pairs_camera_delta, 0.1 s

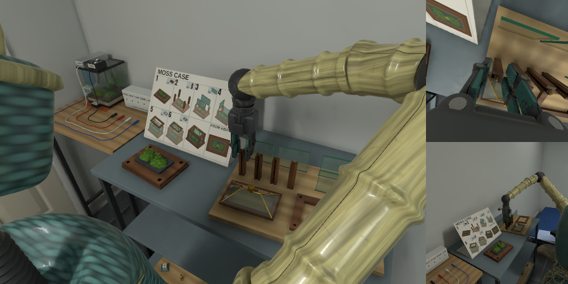R 97 29 877, 5 81 59, 91 21 -37, 32. Camera 660, -5 -81 -59

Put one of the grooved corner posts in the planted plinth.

position x=+2 y=+15 z=+10 rotation rx=+0.1 ry=-0.1 rz=+0.1
